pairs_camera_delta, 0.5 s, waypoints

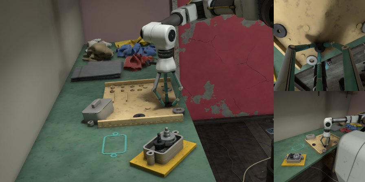R 129 51 1427, 8 93 37, 85 -25 45, 33, tips 0 -21 199, 21 12 199, -21 12 199. Base. Camera 608, -8 -93 -37

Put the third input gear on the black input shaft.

position x=-33 y=+3 z=-203 rotation rx=-1.0 ry=-10.5 rz=-4.2 grip=-15 thumb thumb_x=+0 thumb_y=+9 thumb_z=-3 index index_x=-14 index_y=-7 index_z=-5 middle middle_x=+14 middle_y=-7 middle_z=-4 | base forward=+0 left=+0 turn_left=+0.0
